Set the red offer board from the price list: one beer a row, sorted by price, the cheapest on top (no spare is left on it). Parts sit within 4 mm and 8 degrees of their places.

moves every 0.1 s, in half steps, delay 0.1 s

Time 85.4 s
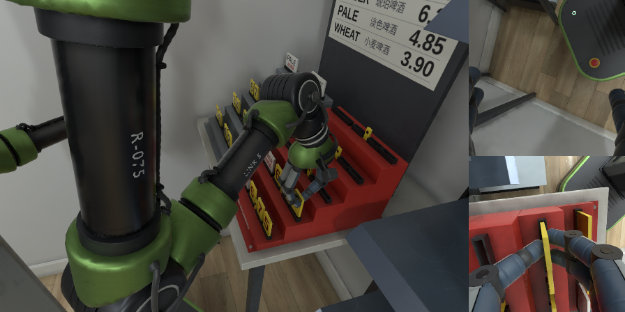C538 R540607353492599490404489475000t500491645i512507646m488508646e475576291 L432644395544589487418535454126t500575645i512426647m488426647e379571337

R500514500
R499512499
R500506500
hold
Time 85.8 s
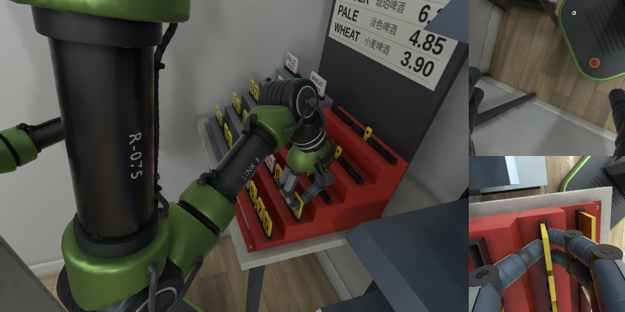C538 R540609353492599490404490476000t500491645i512507646m488508646e475576290 L432644395544589488418535454126t500575645i512426647m488426647e379571337

hold
Rt500511495i500489495m500490495
Rt500505498i500495498m500495498
Rt500499500i500501500m500501500
Rt500498500i500502500m500502500
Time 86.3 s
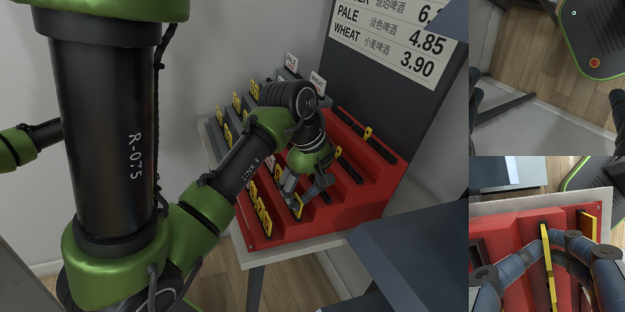C538 R540610353492599490404490476001t500490645i512507646m488508646e475576290 L432644395544589488418535454126t500575645i512426647m488426647e379571337

Rt500497500i500503500m500503500
Rt500497500i500503500m500503500
hold
Rt500499500i500503500m500503500
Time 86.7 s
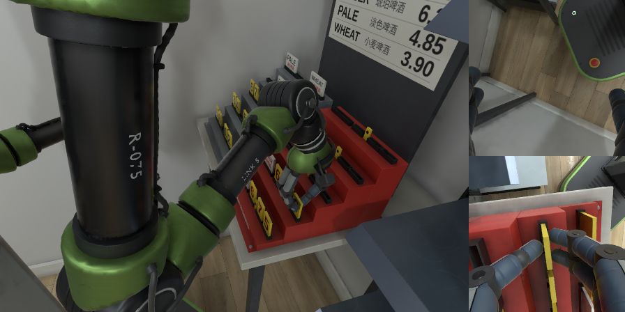C538 R540610353492599490403490476008t500486645i512511647m488512646e475576290 L432644395544589488418535454126t500575645i512426647m488426647e379571337

Rt500499500i500503500
R499484499t500497500i500504500m500504500
R500464500
R502440518
R505424542503500500500
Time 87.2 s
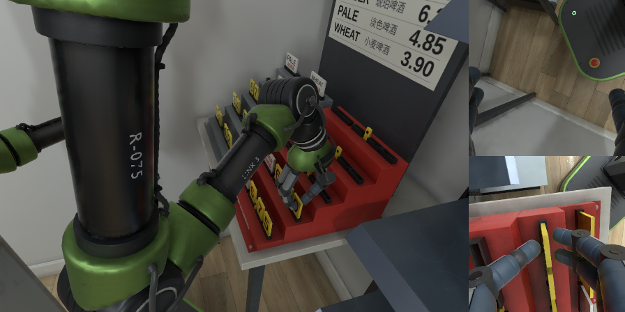C538 R540607353492599490403490476013t500484645i512515647m488515646e475576290 L432644395544589488418535454126t500575645i512426647m488426647e379571337

R508428577504500501500
R511442607506500503500
R513456625509500502500
R515462632509500502500
